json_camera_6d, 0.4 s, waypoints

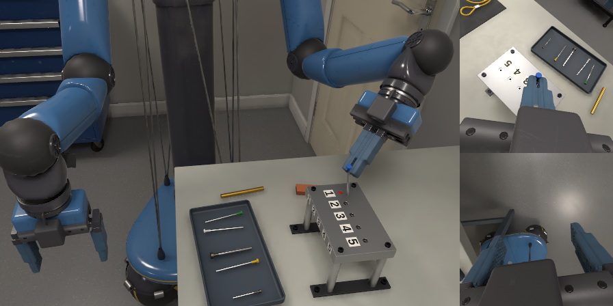R -262 168 622, -1 79 61, -98 12 -18, 94. L 204 24 627, -54 84 2, -68 -45 58, 2. Camera 595, 1 -79 -61
{"right": {"position": [-0.262, 0.168, 0.622], "rotation": [0.215, 0.602, -0.769, -0.977, 0.124, -0.175], "gripper": 0.094}, "left": {"position": [0.204, 0.024, 0.627], "rotation": [-0.495, -0.295, -0.817, -0.683, -0.449, 0.576], "gripper": 0.002}}

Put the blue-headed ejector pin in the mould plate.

{"right": {"position": [-0.262, 0.168, 0.622], "rotation": [0.214, 0.602, -0.769, -0.977, 0.124, -0.176], "gripper": 0.094}, "left": {"position": [0.212, 0.029, 0.634], "rotation": [-0.460, -0.320, -0.828, -0.698, -0.447, 0.560], "gripper": 0.000}}
